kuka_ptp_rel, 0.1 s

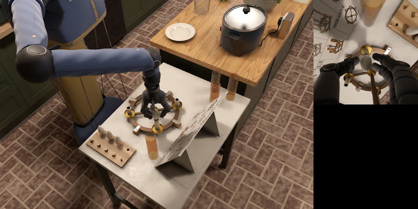R joints 98 44 -118 108 -67 -2 -48, 716 -280 164, 1 0 -100, -94 -34 -1, 34, tips 0 -29 177, 15 28 178, -15 28 178. Torso joints 844. Base. Camera 1180 -1000 1255, -34 54 -77, 88 46 -7

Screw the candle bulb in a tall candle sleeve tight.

PTP_REL {A1 0.43, A2 -0.14, A3 -0.68, A4 0.02, A5 0.53, A6 0.28, A7 -10.38}
